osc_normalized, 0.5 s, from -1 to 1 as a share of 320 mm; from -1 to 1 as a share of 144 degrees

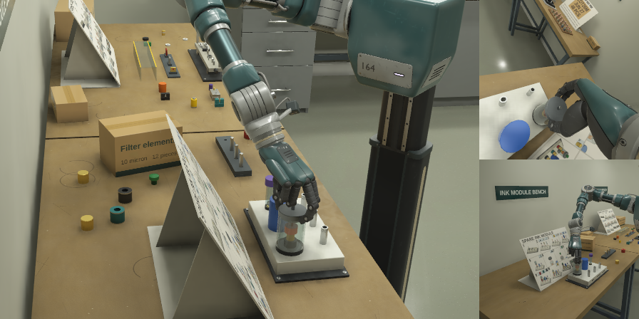R 467 34 125, 1 1 -100, 10 100 1, 48, tips 15 15 124, 24 78 125, 6 79 125, -10 43 56, -22 42 51. Base. Camera 1502 672 803, -72 -54 -43, -61 79 5

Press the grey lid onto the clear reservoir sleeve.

[0.004, -0.001, 0.028, 0.000, 0.000, 0.000, -0.02, -0.010, -0.127, 0.037, 0.007, 0.066, 0.012, 0.001, 0.063, 0.017, 0.000, 0.000, 0.000, 0.000, 0.000, 0.000, 0.000, 0.000, 0.000]
